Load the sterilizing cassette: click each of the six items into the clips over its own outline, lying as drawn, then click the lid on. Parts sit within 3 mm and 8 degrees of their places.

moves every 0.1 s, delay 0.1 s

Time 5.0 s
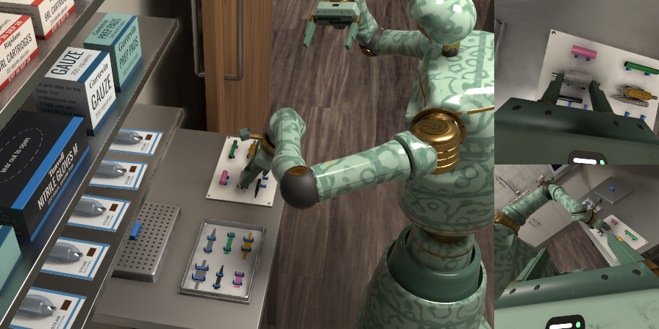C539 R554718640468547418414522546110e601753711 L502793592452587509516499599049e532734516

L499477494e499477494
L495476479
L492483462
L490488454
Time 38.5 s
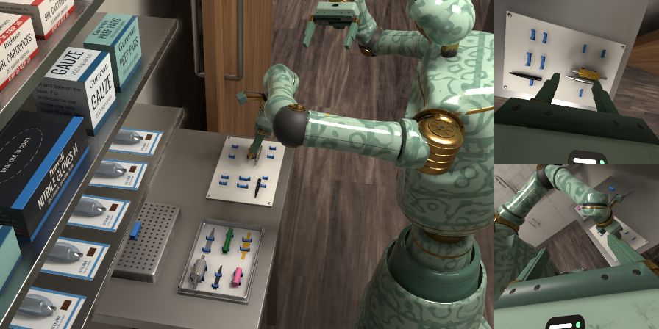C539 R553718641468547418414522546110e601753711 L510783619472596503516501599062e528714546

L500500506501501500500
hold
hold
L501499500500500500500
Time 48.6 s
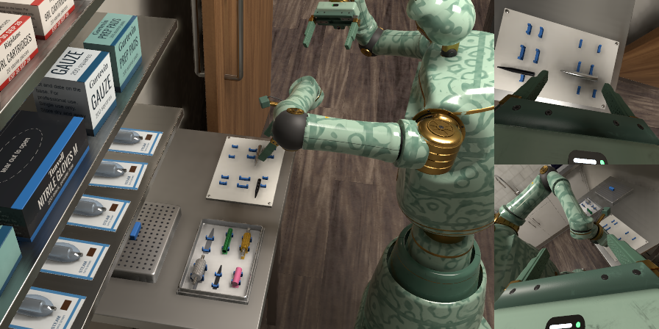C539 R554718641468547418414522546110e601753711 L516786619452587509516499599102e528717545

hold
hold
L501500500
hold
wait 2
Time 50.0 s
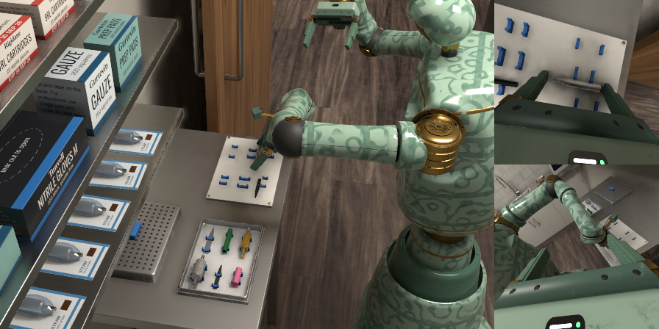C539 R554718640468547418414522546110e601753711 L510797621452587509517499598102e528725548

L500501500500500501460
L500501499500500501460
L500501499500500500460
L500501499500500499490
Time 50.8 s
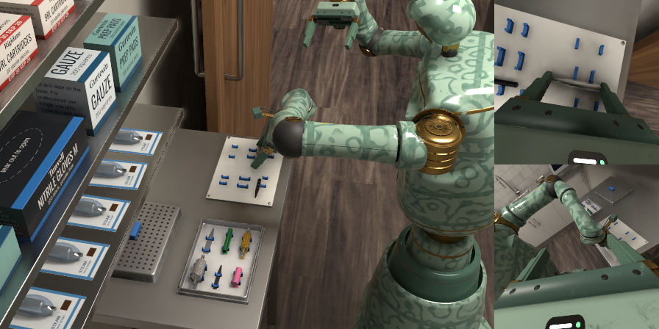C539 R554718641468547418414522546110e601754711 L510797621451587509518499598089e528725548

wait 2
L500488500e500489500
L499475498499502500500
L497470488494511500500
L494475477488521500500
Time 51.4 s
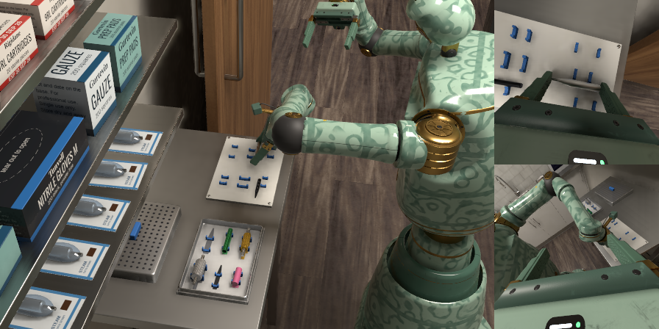C539 R553718641469547418414522546110e601753711 L510792621451587509519500598089e528721547

L490482470484528500500
L489489466482532500500
L490492465482533500500
L490493465483534500500
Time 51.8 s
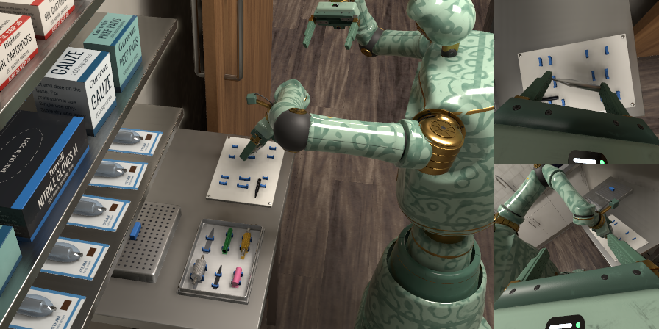C539 R554718641468547418414522546110e601754711 L506784609455589509556520580089e528711535

L489494465483534500500
L489494464483535500500
L490495465484535500500
L489497465484535500500
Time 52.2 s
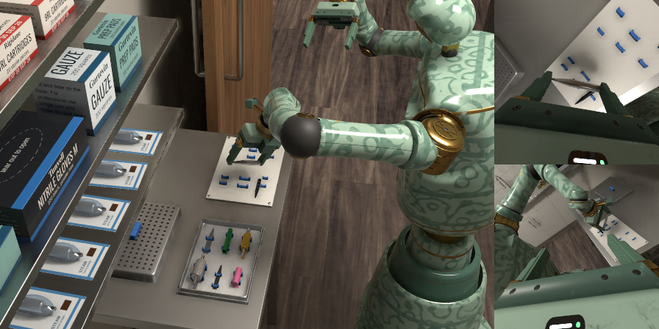C539 R554718641468547418414522546110e601754711 L501781593459591509587536534089e532704521

L489498465484535500500
L490499465485535500500e510499474
L490501464485536500500e510508471
L490503464485536500500e509513472
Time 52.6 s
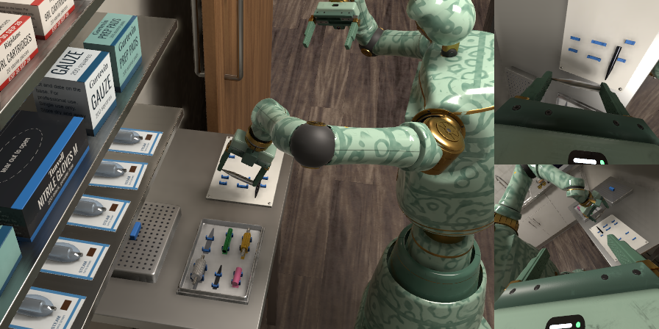C539 R554718641468547418414522546110e601753711 L496781578464593509590537475089e536702509

L489504465485535500500e511513474
L489505464486536500500e511512476
L490506465487536500500e511509479
L490506465487536500500e510510482
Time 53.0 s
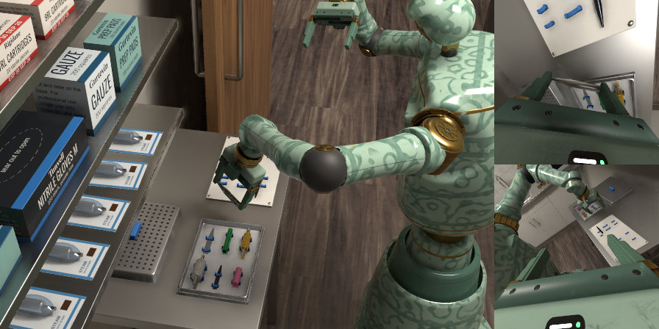C539 R553718641468547418414522546110e601753711 L491783562469595508561526425089e541707497

L489507464487537499500e510511483
L490507465487536499500e510511484
L491506467489534500500
L492506470490531499500
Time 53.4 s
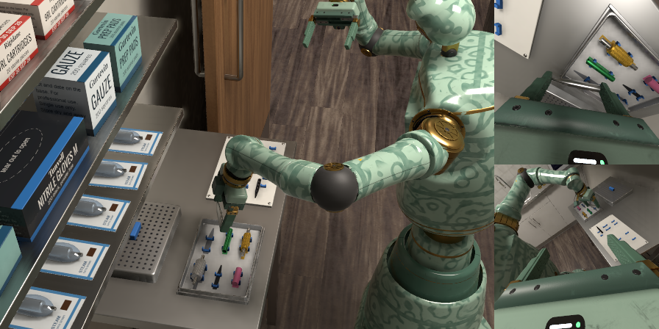C539 R553718640468547418414522546110e601754711 L486786547473596507511510401089e546712489

L495502483494518500500
hold
L500499500499501500500
hold
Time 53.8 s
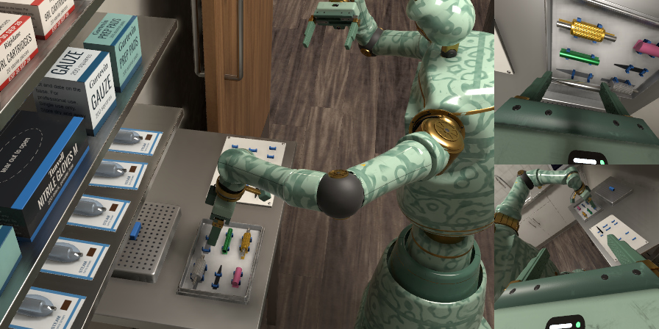C539 R554718640468547418414522546110e601754711 L484787539475597506482501402089e547713487

hold
hold
hold
hold
L496508502
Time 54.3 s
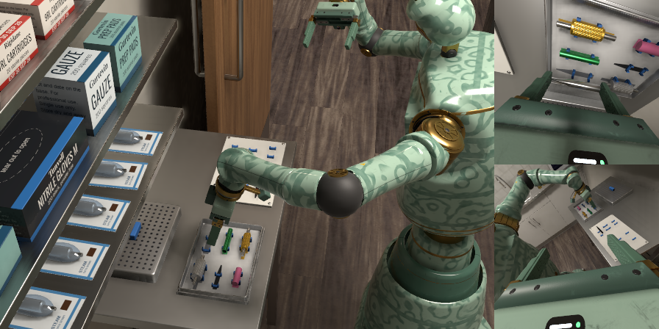C539 R554718640468547418414522546110e601754711 L484787539476597505482501402089e547713487

L491517504500500501500
L491518504
L494515502
L498512500
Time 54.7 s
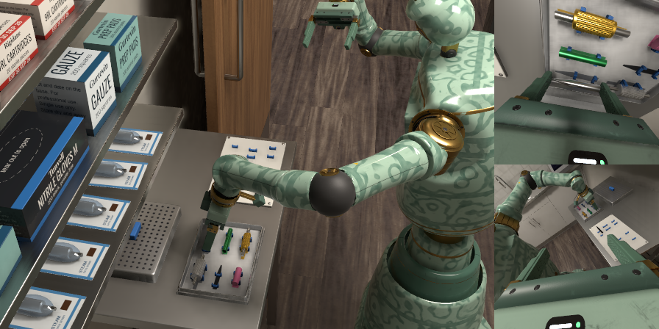C539 R553718641468547418414522546110e601754711 L481794540475597505482501402089e544715490

L500510500
L499510500
L499511500
L499512500
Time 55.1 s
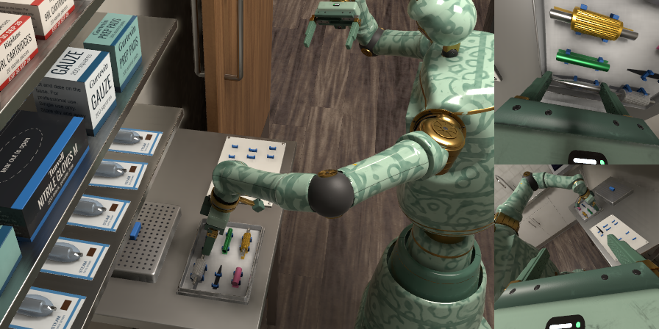C539 R554718640468547418414522546110e601754711 L480798540474596506482501402089e543717491

hold
hold
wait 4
L500502500
L501497500
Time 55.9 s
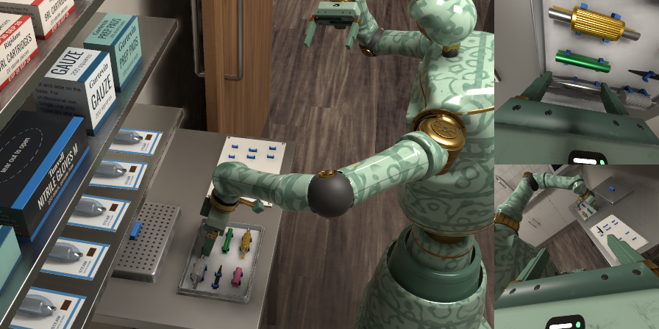C539 R554718640468547418414522546110e601754711 L480798540474596506482501402089e543717491

L501496501
hold
hold
hold
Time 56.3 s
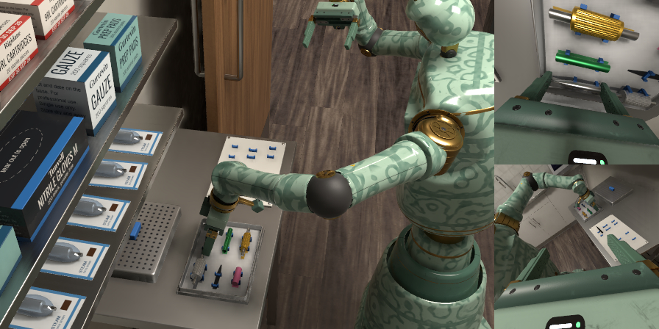C539 R554718640468547418414522546110e601754711 L480798540475597506482501402089e543717491

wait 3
L501499500
L501500500500499500510
L501500500500499500505
hold
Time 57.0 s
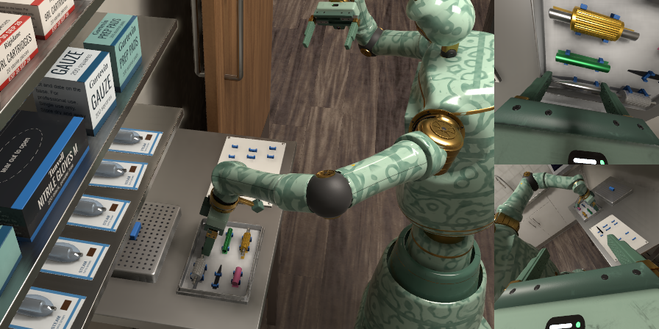C539 R554718640468547418414522546110e601754711 L480798540475597505483501402099e543717491

hold
L501498499
L502487501
L505476507
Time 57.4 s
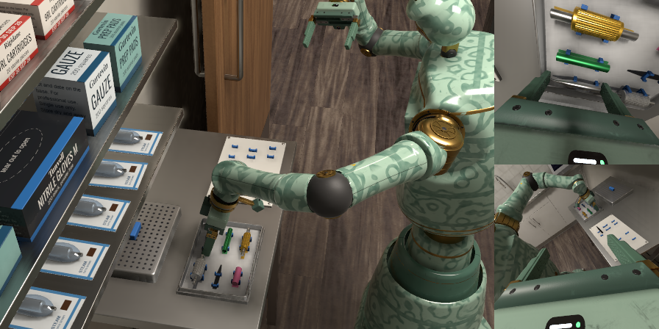C539 R554718640468547418414522546110e601754711 L480797540475597505483501401094e543717491

L514476521500500499500
L524483535500500498497
L528489542500500498500
L529491544500500498497
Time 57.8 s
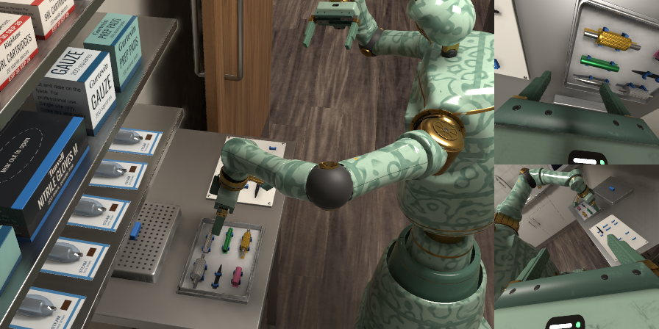C539 R554718640468547418414522546110e601754711 L488788551476597505483501401091e543713492

L529494543499500498500
L530497544499500497500e486491528
L530500544500499497500e486493531
L530502542
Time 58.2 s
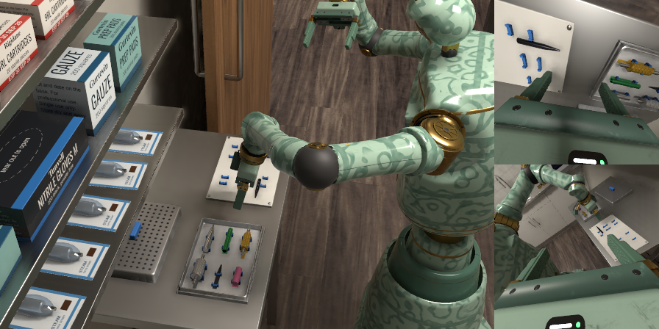C539 R554718640468547418414522546110e601753711 L501786571480598503484500401089e537709503

L527503538500500498500
L521502530
L512501517
L504501505
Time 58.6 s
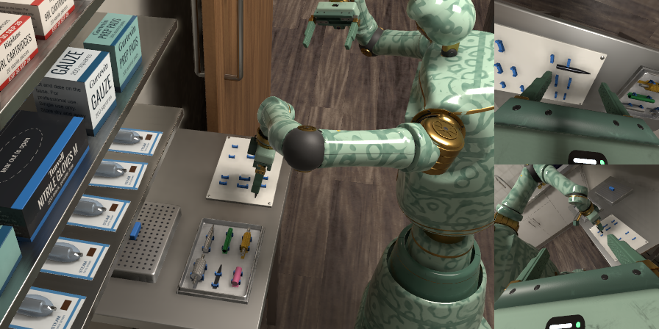C539 R554718641468547418414522546110e601753711 L511788586482598503484500401089e532708516

hold
L500499499500500499500
hold
L500499500
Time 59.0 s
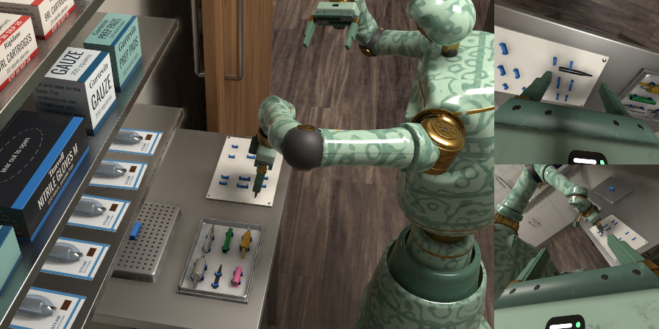C539 R554718640468547418414522546110e601753711 L512788586483598503484500401089e532708517

hold
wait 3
L495508502501500501500
L491517503502500501500
L493519502
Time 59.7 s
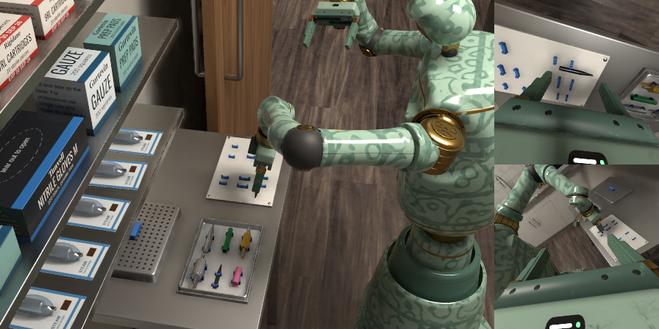C539 R554718640468547418414522546110e601753711 L511789586482598503484501401089e532709517

L497516501
L500513500
L501509499
L502505499
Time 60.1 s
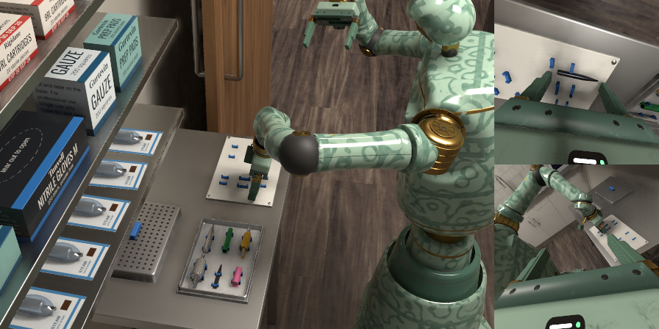C539 R554718641468547418414522546110e601753711 L509797587482598504484502401089e530714519

L501501500
hold
hold
L501501500501499500460
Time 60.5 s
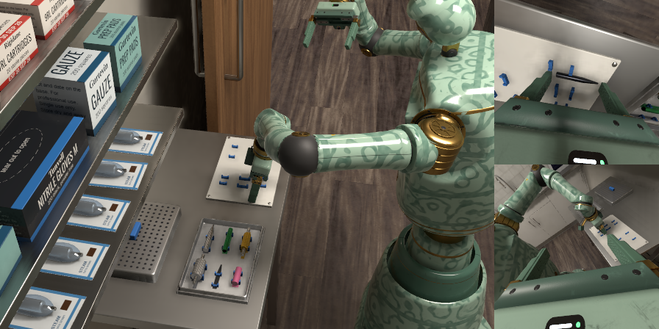C539 R554718640468547418414522546110e601753711 L509798587482598504484501401090e530714519

L501501500501499500460
L501501501501500500460
L501501501501500500490
L501501500501500500490
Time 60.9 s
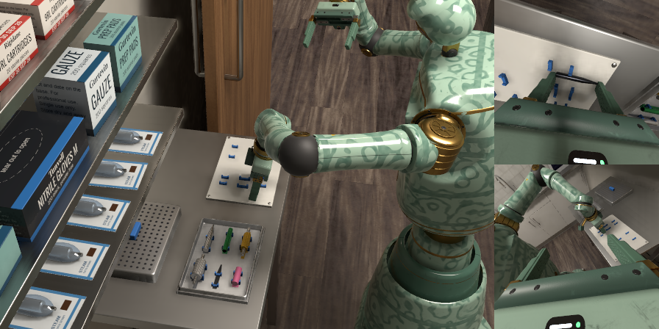C539 R554718640468547418414522546110e601753711 L509798587481598504485501401075e530714519

L500501500501500500490
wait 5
L500488500
L500475498501498500500
L498471489503488499500
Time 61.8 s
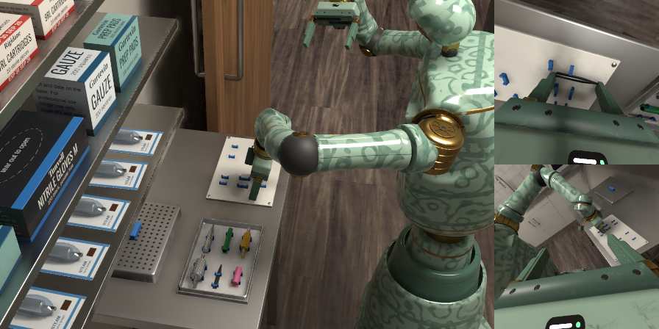C539 R553718641468547418414522546110e601754711 L509796587481598504485502401075e531713518

L496475479504477498500
L492482472505468497500
L492490468506464497500
L492493467506463498500
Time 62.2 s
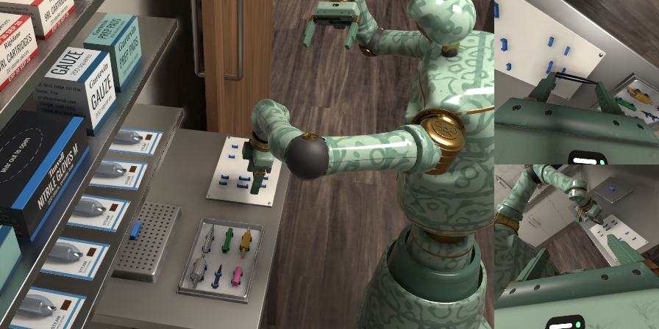C539 R554718640468547418414522546110e601753711 L507785579482598504516507402075e534710509

L492493467506462498500
L492494467506462497500
L492495467506463498500
L492496467506463498500
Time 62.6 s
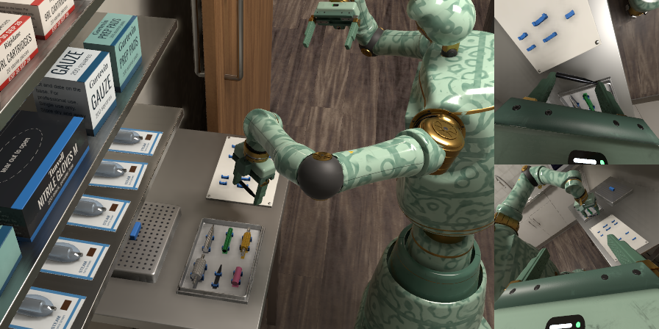C539 R554718641468547418414522546110e601754711 L503782564484599504568514428075e540712497

L492497468505463498500
L492499467505463498500
L491500467505463498500
L492501467505463498500e512503486
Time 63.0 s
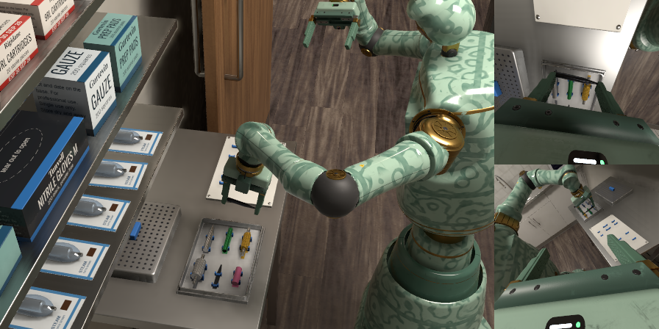C539 R554718641468547418414522546110e601753711 L499781550485599504596515478075e546715488

L492502468505462498500
L492504468505462498500
L492505467505463498500
L492507467504463498500
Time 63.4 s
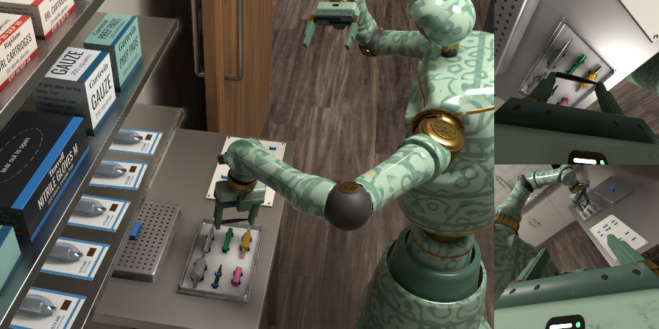C539 R554718641468547418414522546110e601754711 L495782536487599504592511537075e552717482

L492507468504463498500
L492507468504463498500
L493507467504463498500
L493507469503464499500
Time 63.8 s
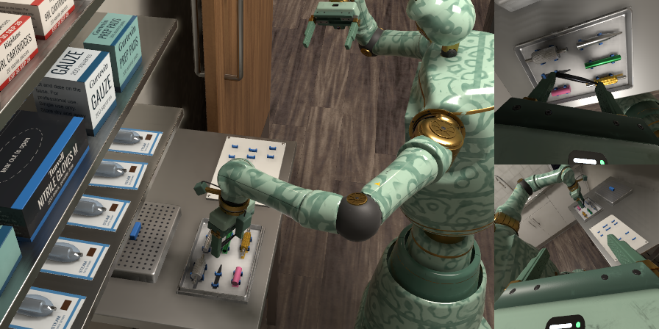C539 R554718640468547418414522546110e601754711 L491786521489599504558503582075e556720478

L494506473503469499500
L496503484502482499500
hold
hold
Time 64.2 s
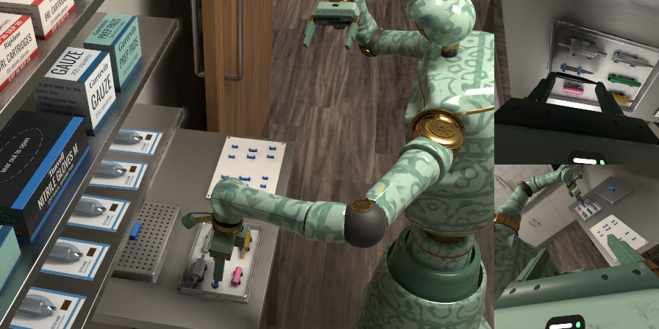C539 R554718640468547418414522546110e601754711 L488788510491599504517498599075e558722476

hold
hold
hold
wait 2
L500508501498500500500
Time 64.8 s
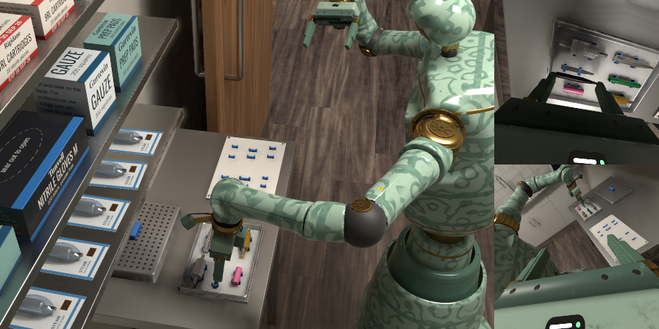C539 R554718640468547418414522546110e601754711 L488788510490599504517498599075e558722476

L499517502497500500500e494500505
L499519501498501500500
L500515501
L501512500
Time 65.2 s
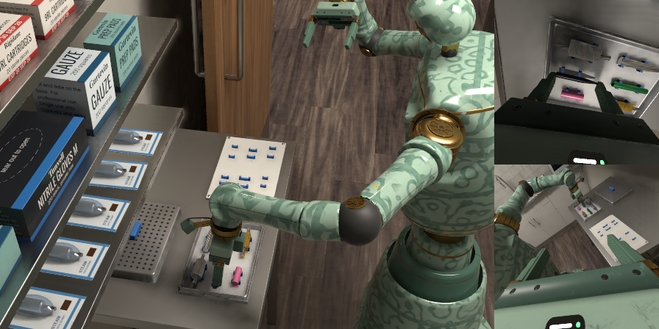C539 R553718641468547418414522546110e601753711 L488794511491600501517501598075e556722478

L500510500
L500510500
L500511500499500500500
hold
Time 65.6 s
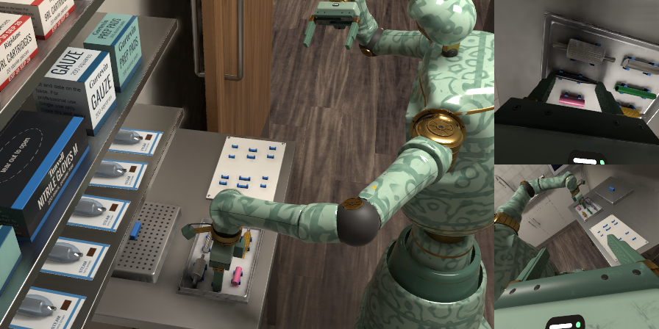C539 R554718640468547418414522546110e601753711 L488798511490599501518501598075e555724478

hold
hold
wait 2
L501503500
L501497500
